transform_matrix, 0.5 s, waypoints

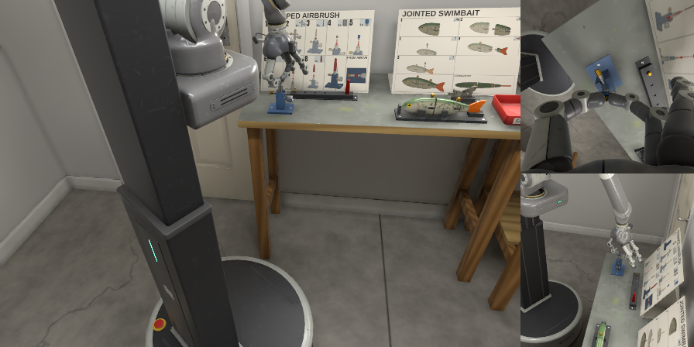R 513 211 928, 4 0 -100, 99 10 4, 4, tips 0 -16 157, 30 111 168, 0 12 159, -30 110 168. Base. Camera -343 -645 1471, 51 60 -62, 73 -68 -7
matrix: -0.102 0.994 0.040 0.513 0.995 0.102 0.003 0.211 -0.001 0.041 -0.999 0.928; gripper: 0.004; thumb: 0.000 -0.016 0.157; index: 0.030 0.111 0.168; middle: 0.000 0.012 0.159; ring: -0.030 0.110 0.168
base: 0.000 0.000 0.000

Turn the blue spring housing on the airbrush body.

matrix: 0.805 0.592 0.024 0.511 0.593 -0.805 -0.031 0.209 0.001 0.039 -0.999 0.926; gripper: 0.000; thumb: 0.000 -0.013 0.156; middle: 0.000 0.008 0.158
